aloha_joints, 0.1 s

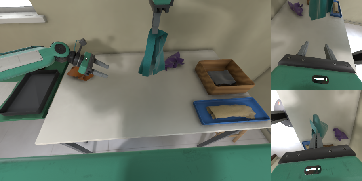R joints 121 28 -99 92 -63 95 -27, 569 -97 371, -1 0 -100, 100 1 0, 3. L joints 86 55 -95 105 132 -45 -62, 573 131 163, 1 -82 -58, -100 -1 0, 58. Torso joints 573. Head -3 53. Camera 130 -3 576, 60 -3 -80, -5 -100 0
[1.506, 0.963, -1.663, 1.826, 2.307, -0.791, -1.085, 0.53, 2.110, 0.483, -1.720, 1.601, -1.091, 1.664, -0.479, 0.02, 0.573, -0.050, 0.923]

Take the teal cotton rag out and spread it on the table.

[1.506, 0.963, -1.663, 1.826, 2.307, -0.791, -1.085, 0.53, 2.110, 0.483, -1.720, 1.601, -1.091, 1.664, -0.478, 0.00, 0.573, -0.049, 0.923]
